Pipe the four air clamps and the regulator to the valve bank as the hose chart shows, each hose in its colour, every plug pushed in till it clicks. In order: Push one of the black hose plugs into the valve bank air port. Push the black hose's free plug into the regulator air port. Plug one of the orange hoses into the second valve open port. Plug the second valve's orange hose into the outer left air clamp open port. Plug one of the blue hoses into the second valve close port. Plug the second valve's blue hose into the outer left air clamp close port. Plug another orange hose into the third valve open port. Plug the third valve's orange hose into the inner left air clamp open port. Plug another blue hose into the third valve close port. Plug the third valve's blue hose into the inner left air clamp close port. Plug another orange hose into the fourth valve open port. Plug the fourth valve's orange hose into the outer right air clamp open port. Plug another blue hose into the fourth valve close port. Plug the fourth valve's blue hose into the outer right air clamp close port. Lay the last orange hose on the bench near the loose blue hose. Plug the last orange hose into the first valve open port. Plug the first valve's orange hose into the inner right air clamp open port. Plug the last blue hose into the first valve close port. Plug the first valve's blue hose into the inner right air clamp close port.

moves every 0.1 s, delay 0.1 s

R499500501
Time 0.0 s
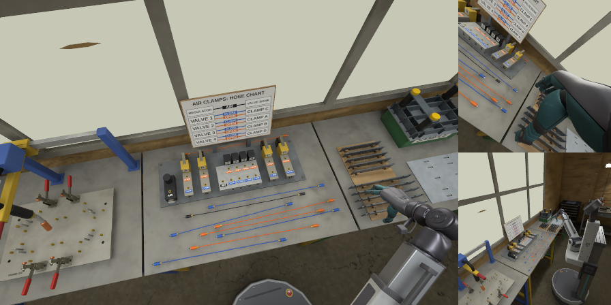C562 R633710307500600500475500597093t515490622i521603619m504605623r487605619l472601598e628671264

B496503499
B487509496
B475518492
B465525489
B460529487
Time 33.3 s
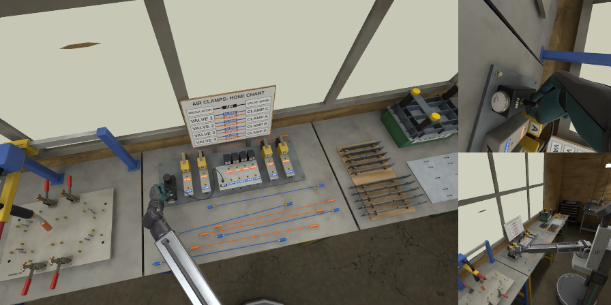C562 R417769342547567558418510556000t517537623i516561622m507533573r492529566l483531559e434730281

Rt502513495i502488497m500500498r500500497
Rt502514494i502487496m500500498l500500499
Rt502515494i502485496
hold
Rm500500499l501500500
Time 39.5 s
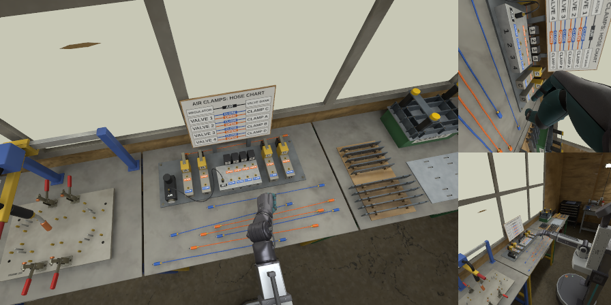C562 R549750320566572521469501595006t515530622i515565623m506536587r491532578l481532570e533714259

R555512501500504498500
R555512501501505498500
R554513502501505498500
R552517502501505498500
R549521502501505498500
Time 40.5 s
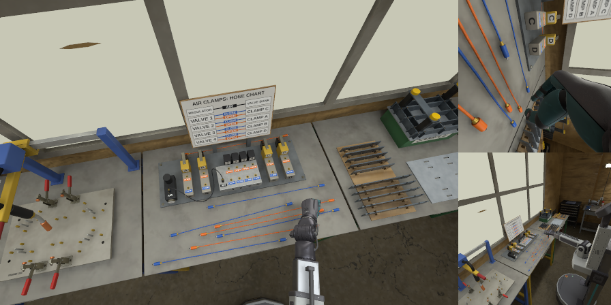C562 R600772319573568512483500599006t515530622i515565623m506536587r491532578l481532570e567734261

R512514501501502500500
R506507501
hold
hold
hold
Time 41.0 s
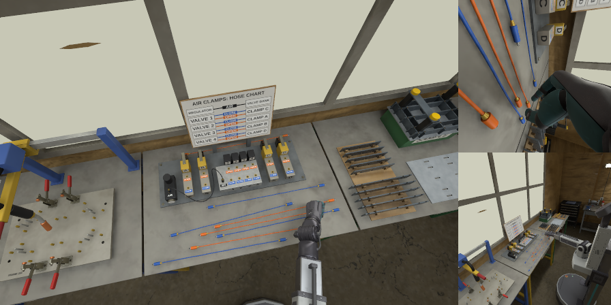C562 R605777319573567511486499599006t515530622i515565623m506536587r491532578l481532570e570738262

hold
hold
hold
R499500500
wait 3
R499505504499499499500t500504500i501497500
R498511507499498499500t501505499i501495499l501500500
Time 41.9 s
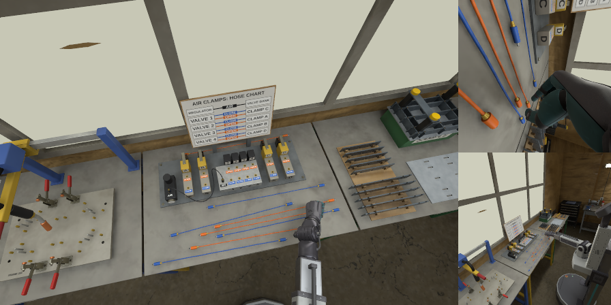C562 R605778319573567511485500599004t515531622i516564623m506536587r491532578l481532570e569738262

R497516510500498500500t501514495i502485496m500499497r500499496l501500498
R497518509500498500500t500501500i500499500m500500501r500499500l501500500
R498517506t500506498i500495499m500500499r500499499l501500500
R499514503500499500500t502516493i503485494m500499496r500499496l501500497
R499509501t499496502i499504501m500500501r500501500l500501501
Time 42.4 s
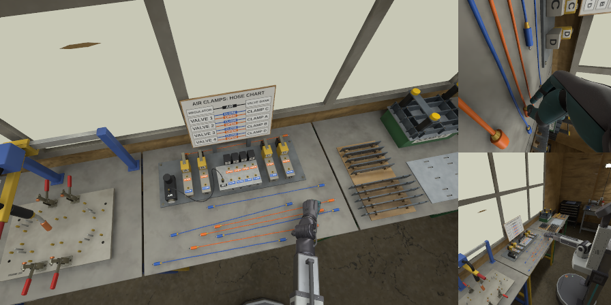C562 R604786322573567513482500598000t516542619i518553620m506536585r491531577l482532568e569746265

R500505500r500501501
R500504500i497510502l500501502
Rt500494502i499504501l500500501
R500501501t501496501i500501500
hold
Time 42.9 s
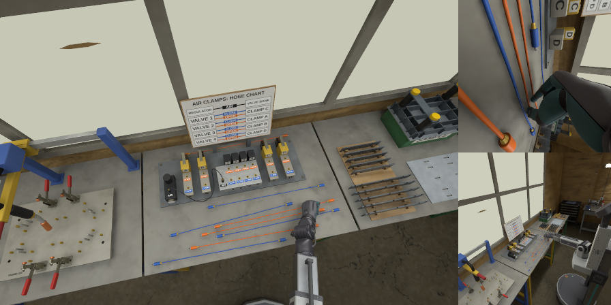C562 R603788322573567513482500598000t514534622i516562622m506536587r491532578l481532570e569747265

Rt502497501l501500501
Rt502493501i499504501
Rt503493500
Rt503493500
hold
